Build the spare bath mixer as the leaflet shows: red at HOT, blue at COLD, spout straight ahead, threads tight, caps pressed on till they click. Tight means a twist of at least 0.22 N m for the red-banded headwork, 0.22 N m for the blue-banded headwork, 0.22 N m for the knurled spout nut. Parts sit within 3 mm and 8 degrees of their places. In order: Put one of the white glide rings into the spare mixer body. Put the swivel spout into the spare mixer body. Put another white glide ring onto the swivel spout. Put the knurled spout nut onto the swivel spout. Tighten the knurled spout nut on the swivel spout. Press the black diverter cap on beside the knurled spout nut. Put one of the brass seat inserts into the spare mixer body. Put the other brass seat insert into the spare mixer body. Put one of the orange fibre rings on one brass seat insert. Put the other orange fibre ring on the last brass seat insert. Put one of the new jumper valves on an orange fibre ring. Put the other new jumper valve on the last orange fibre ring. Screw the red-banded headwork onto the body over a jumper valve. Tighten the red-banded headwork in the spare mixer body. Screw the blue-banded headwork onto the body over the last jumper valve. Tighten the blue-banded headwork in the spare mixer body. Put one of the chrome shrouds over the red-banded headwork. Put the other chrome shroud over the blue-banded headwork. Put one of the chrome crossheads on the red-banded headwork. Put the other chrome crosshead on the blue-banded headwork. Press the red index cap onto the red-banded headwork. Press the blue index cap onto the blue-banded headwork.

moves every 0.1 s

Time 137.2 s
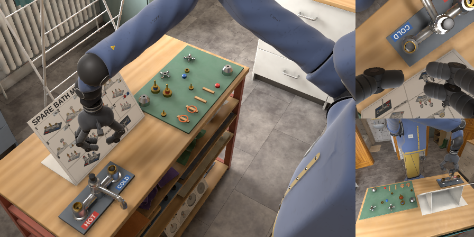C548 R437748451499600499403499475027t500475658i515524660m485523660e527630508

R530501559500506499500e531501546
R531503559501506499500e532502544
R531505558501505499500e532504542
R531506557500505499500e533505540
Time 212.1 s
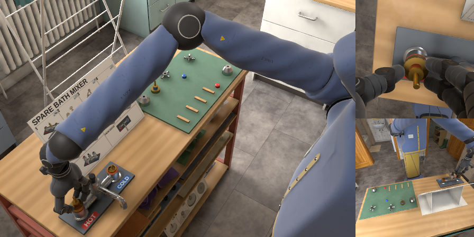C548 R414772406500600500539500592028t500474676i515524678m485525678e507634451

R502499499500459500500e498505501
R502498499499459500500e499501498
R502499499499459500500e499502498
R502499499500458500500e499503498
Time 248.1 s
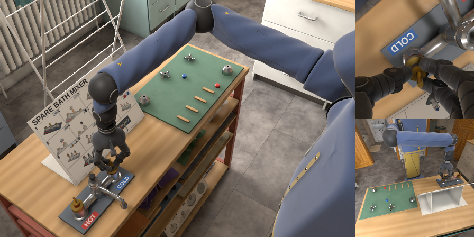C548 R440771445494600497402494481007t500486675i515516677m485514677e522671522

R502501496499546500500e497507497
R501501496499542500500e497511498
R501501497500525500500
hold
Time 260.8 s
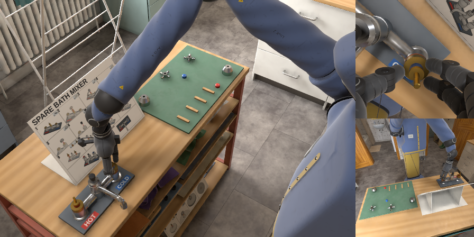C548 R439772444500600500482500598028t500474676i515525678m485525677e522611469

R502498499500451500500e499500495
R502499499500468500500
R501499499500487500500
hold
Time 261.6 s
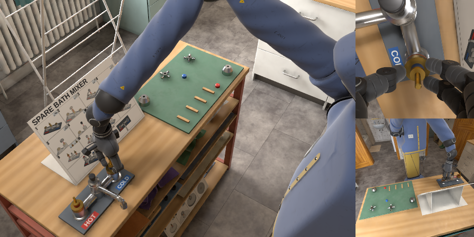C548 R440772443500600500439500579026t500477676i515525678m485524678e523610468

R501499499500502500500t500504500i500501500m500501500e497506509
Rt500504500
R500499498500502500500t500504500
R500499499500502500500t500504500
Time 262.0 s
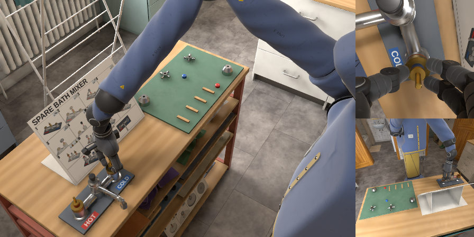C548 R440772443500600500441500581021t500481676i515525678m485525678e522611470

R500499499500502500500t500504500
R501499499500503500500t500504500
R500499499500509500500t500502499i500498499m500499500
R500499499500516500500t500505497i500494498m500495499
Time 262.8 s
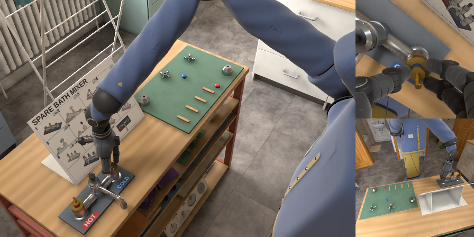C548 R439772443500600500512500599018t500484676i515524677m485524678e522617480

R498499499500557500500
R498499499501557500500
R498499500500556500500
R499499501500556500500e496524522
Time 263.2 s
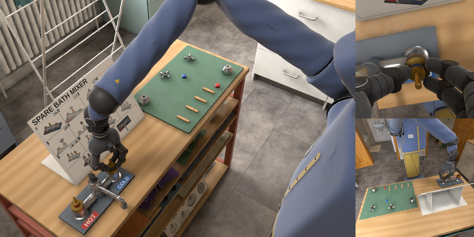C548 R438772444500600500581500558018t500484676i515524678m485524678e520626491

R499499501500555501500
R499499501501554501500
R500499501500554500500
R500499501500554500500e497524516
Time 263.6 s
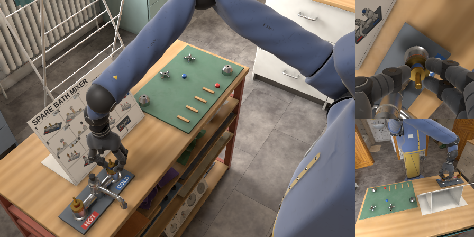C548 R438772444500600499598499483018t500484676i515524678m485524678e520635500

R501499501501554500500
R502499501501553500500
R502499501501552500500e499522514
R502499501501552500500
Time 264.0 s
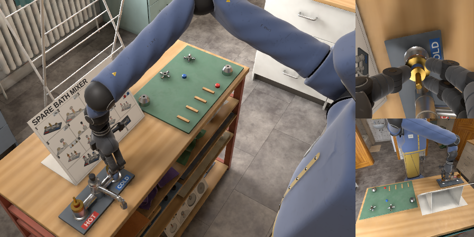C548 R438773445500600499559499419018t500484676i515525678m485525678e520644506

R503499500501552500500
R503499499501551500500e498520509
R503499499501551500500
R503499498501551500500
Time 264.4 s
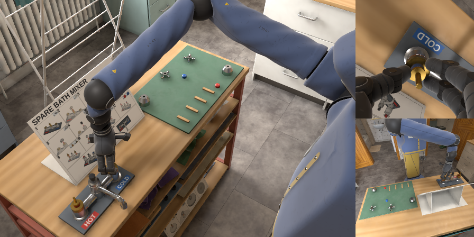C548 R439773446500600499487499401018t500484676i515525678m485525678e520652511

R503499498501552500500e497518504
R503499497501552500500
R502499497501550499500
R502499497501549499500e497518502
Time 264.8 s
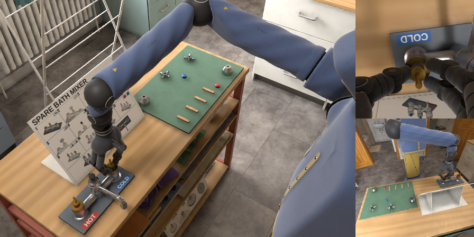C548 R440773445500600499424499435018t500484676i515525678m485524678e520660515

R502499496501549499500
R502499496501550500500
R501499496501550500500e497515500
R501499496500548499500e496514498
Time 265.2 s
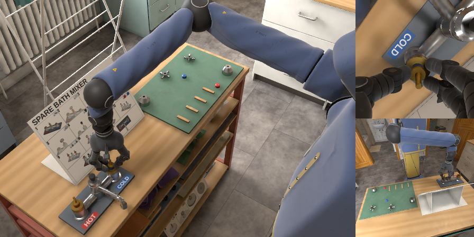C548 R440773445499600500400499502018t500484676i515525678m485524678e519666516

R500499496500533499500e497510498
R500499497500514499500
hold
hold
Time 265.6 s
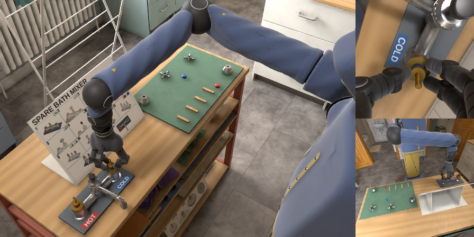C548 R440773444500600500403500523018t500484676i515525678m485524678e519668516

Rt500507497i500494498m500494498e499498498
R500499498500498500500t500501500i500499500m500499500e499492496
R500499498500497500500t500499500i500501500m500501500e499489495
R500499498500493500500t500498500i500503500m500503500e499489495
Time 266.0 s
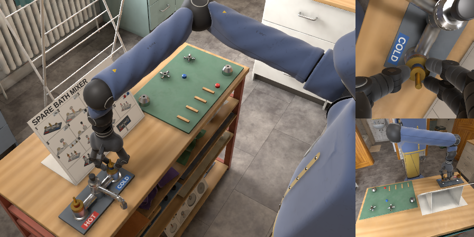C548 R440773444499600500402500520020t500482676i515525678m485525678e519665515

R499499499500478499500t500497500i500505500m500504500
R499499501500461500500t500491500i500507500m500507500e499488494
R499499501500452500500t500484500i500509500m500509500
R500498501500450500500t500484500i500505500m500505500e501485495
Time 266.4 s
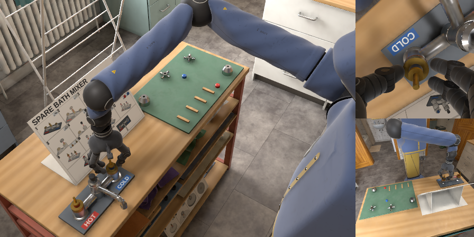C548 R440773445500600500406500465040t500470676i515533678m485533678e519659513

R500499500500449500500t500491500i500501500m500501500
R500498499500449500500t500498500m500499500e500483492
R500500499500448500500
R499500499500448500500e500482490
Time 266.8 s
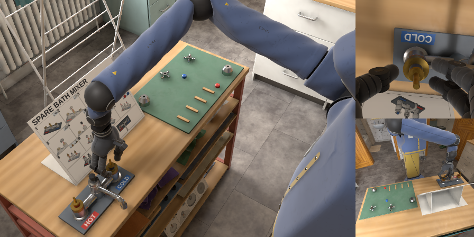C548 R439773445500600500456500410045t500465676i515533678m485533678e519652510

R500502499500450500500
R499501499500453500500e499493494
R500502499499455500500
R500502499499453500500
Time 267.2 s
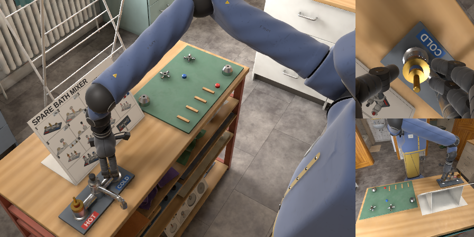C548 R439774445500600500523500403045t500465676i515533678m485533678e519647507

R500502498500450500500
R500502497500449500500e498483484
R500502497500448501500
R501501499500447501500
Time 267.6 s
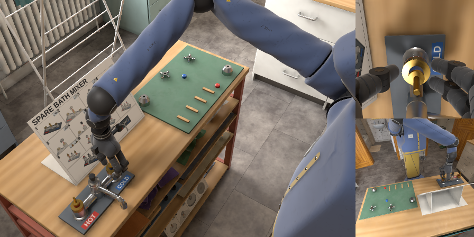C548 R439776444500600500584500445045t500465676i515533678m485533678e519639501

R501502499500446500500e499484483
R500502499500446500500
R500502498500446500500e499483480
R501501498499446500500
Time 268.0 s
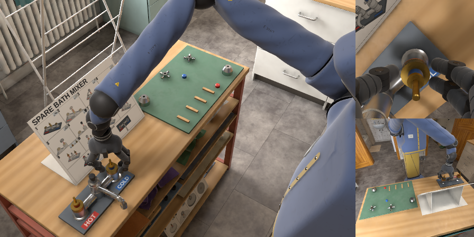C548 R439777444500600500598500521045t500465676i515533678m485533678e519631494

R501499498499446500500e500483479
R501499499500461500500
R500498499500483501500
hold
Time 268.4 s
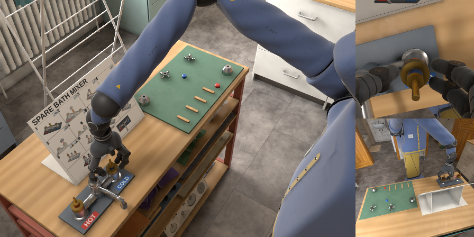C548 R439777444500600500579500562045t500465676i515533678m485533678e519625487

hold
Rt500504500i500495500m500496500
R501499498500501500500e498509506
R501499498500502500500t500504500i500495500m500496500e497513510
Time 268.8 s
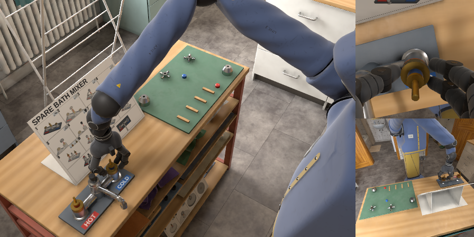C548 R439777444500600500579500561038t500469676i515529678m485530678e520626489

R500499499500502500500t500504500i500495500m500496500e497513510
R500499499500503500500t500504500i500495500m500496500e497513509
R501499499500505500500t500499500i500495500m500496500e497515510
R501499498500510500500t500505499i500497499m500497499e497519514
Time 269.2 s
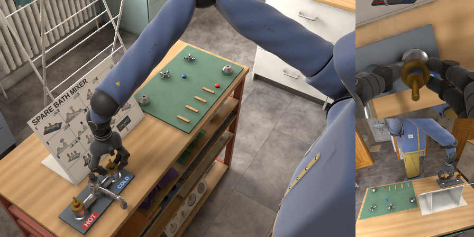C548 R439777444500600500583500556034t500469677i515525678m485527678e519631493

R500499499501519500500t500517494i500489496m500489496
R500499499501534500500t500527489i500482493m500482493
R500499499500547500500t500529488i500480492m500480493
R501499499500552500500i500479492m500479493
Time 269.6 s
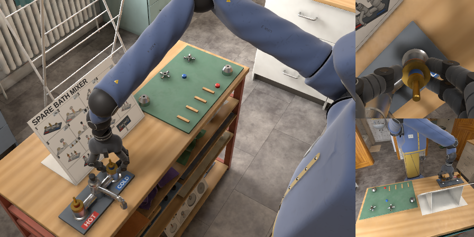C548 R439777445500600500600500506030t500473676i515524677m485526677e519638500

R501499499500553500500e497524513
R501499499501553500500
R501499498501553500500
R501499498500551500500e497523510
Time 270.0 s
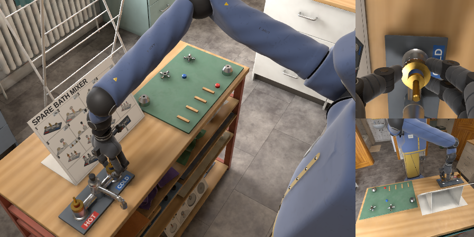C548 R439778445500600500576500434030t500473676i515524677m485526677e519648506

R500499499500547500500e498513505
R500499498500544500500
R500499498500546500500e498515505
R500499499500549500500
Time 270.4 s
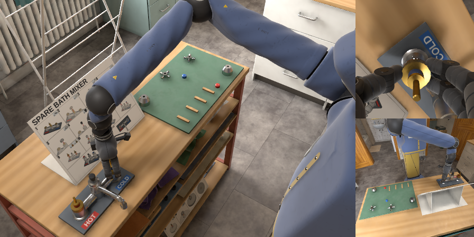C548 R439778445500600500518500402030t500473676i515525677m485526677e519653510

R500499499501551500500
R500499498501551500500e498519505
R500499498500545500500e498513502
R500499498500531500500e499500498
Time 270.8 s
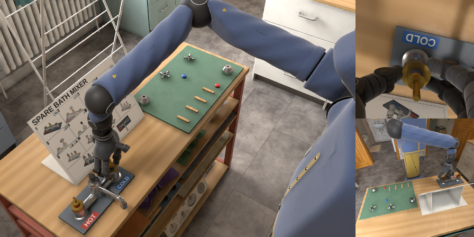C548 R439778445500600500453500412030t500473676i515524677m485526677e519660512

R500499499500519500500e498493494
R499498499501513500500
R499498499500512500500
R499499499500509500500e499502499
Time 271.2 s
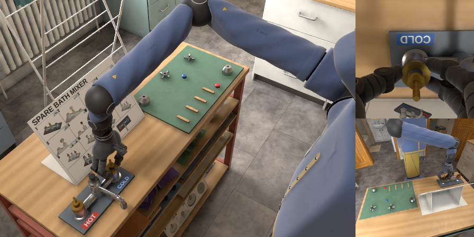C548 R440778445500600499437499422030t500473676i515524677m485526677e519658512

R500499499500497500500
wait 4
Rt500518494i500486496m500486496
R500498499t500504499i500497499m500497499
Rt500499500i500501500m500501500
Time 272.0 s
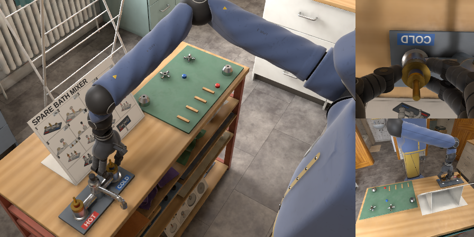C548 R439777445500600500440500420033t500471676i515526678m485527678e519657511

R500498499t500498500i500502500m500502500
Rt500497500i500503500m500503500
R501495499t500496500i500506500m500505500
R501486499t500495500i500506500e501488496
R502474500t500497500e504473493
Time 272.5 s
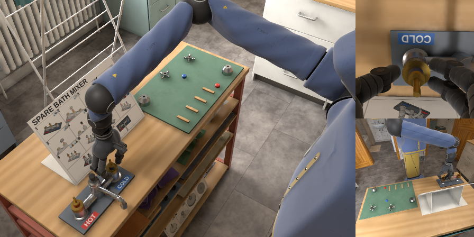C548 R439775445500600500440500420042t500467676i515532678m485532678e519654511

R506459504501501500500m500502500e511466499
R512450512e518467509
R520450524500503500500e526471522
R527456534500504499500e533472530
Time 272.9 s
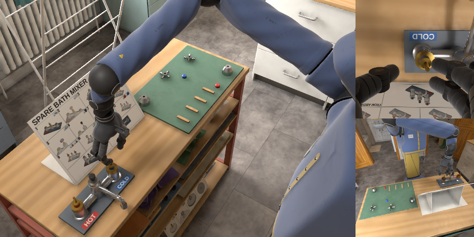C548 R444757450499600501439500421046t500465676i515534678m485533678e527640515

R534466542500504499500e539466530
R538475546500504499500e543470533
R540483547500505499500e544483538
R541489549500505499500e544494541
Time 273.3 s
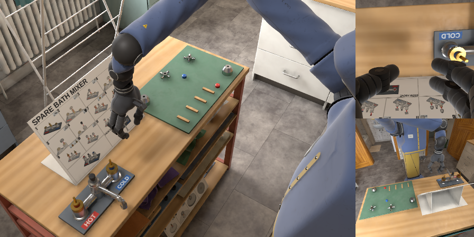C548 R459746469499600500434499425046t500465676i515534678m485533678e546628529

R541494551500504499500e545499540
R541497550500504499500e545502539
R541499549500504499500e546504537
R541501549500505499500e547505534
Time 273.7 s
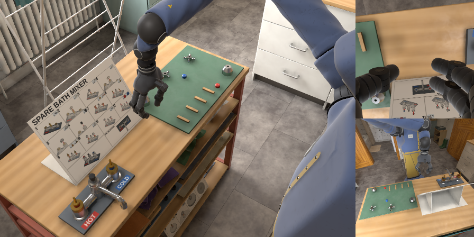C548 R477744490499600500429499429046t500465676i515534678m485533678e566627546

R541504549500505499500e548509533
R541504549501504499500e548510531
R541505549501504499500e549511529
R541507549501505499500e550513527
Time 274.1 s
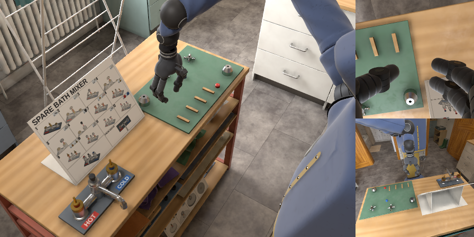C548 R494747512499600500425499434046t500465676i515534678m485533678e588631559

R540509548500505499500e550515525
R539509548500504499500e549516522
R540510549501504499500e550517520
R541511548501504499500e550518518
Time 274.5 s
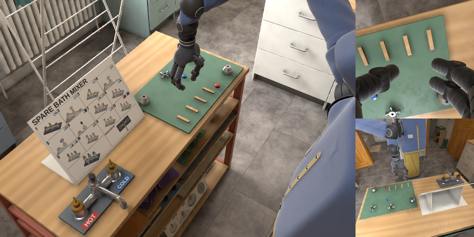C548 R511751533500600499421499439046t500465676i515534678m485533678e610637569

R540511547501505500500e550520516
R540512548501505500500e549521513
R539513548501504499500e547522511
R539514548501504499500e546522509
